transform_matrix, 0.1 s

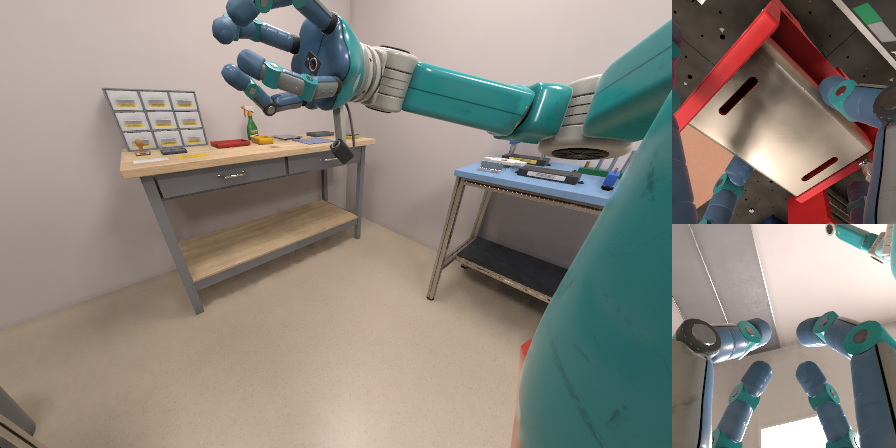R 345 -171 1157, -3 100 4, -57 -5 82, 26, tips 0 -20 123, 19 0 123, 0 20 123, -20 0 123. L 87 821 1045, -1 1 -100, 10 99 1, 58, tips 0 35 123, 75 0 122, 0 -36 123, -75 0 122. Base. Head -46 28. Camera 139 -66 1117, 62 -64 -46, -72 -70 0
right matrix: -0.824 -0.566 -0.025 0.345 0.001 -0.046 0.999 -0.171 -0.566 0.823 0.039 1.157; gripper: 0.026; thumb: 0.000 -0.020 0.123; index: 0.019 0.000 0.123; middle: 0.000 0.020 0.123; ring: -0.020 0.000 0.123
left matrix: -0.995 0.101 -0.011 0.087 0.101 0.995 0.014 0.821 0.012 0.013 -1.000 1.045; gripper: 0.058; thumb: 0.000 0.035 0.123; index: 0.075 0.000 0.122; middle: 0.000 -0.036 0.123; ring: -0.075 0.000 0.122
base: 0.000 0.000 0.000
head: -0.799 0.480

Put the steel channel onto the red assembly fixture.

right matrix: -0.825 -0.565 -0.025 0.345 0.001 -0.046 0.999 -0.171 -0.566 0.824 0.039 1.157; gripper: 0.027
left matrix: -0.995 0.101 -0.011 0.087 0.101 0.995 0.015 0.821 0.012 0.014 -1.000 1.044; gripper: 0.062; thumb: 0.000 0.038 0.123; middle: 0.000 -0.039 0.123
